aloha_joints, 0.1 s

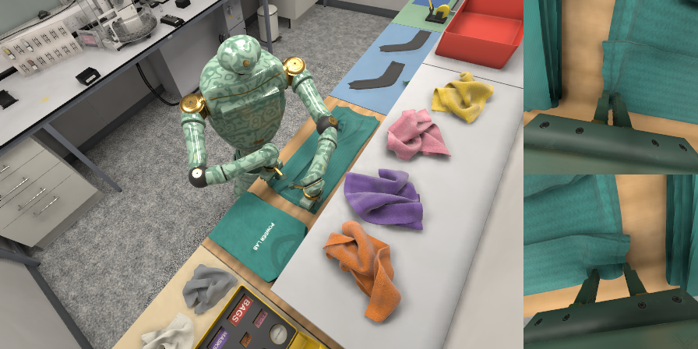R joints 84 20 -87 110 -143 112 24, 414 -32 27, -1 1 -100, 48 -88 -1, 42. L joints 82 7 -70 57 102 -115 -67, 609 60 22, 0 1 -100, -48 88 1, 9. Torso joints 245. Base. Camera 1044 -221 1054, -55 12 -82, 39 91 -12
[1.437, 0.114, -1.230, 1.001, 1.785, -2.006, -1.165, 0.08, 1.471, 0.350, -1.524, 1.919, -2.497, 1.962, 0.419, 0.39, 0.245, 0.000, 0.000, 0.000]

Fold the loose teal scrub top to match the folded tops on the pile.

[1.437, 0.113, -1.230, 1.001, 1.784, -2.005, -1.166, 0.07, 1.457, 0.346, -1.532, 1.914, -2.508, 1.949, 0.425, 0.39, 0.245, 0.000, 0.000, 0.000]
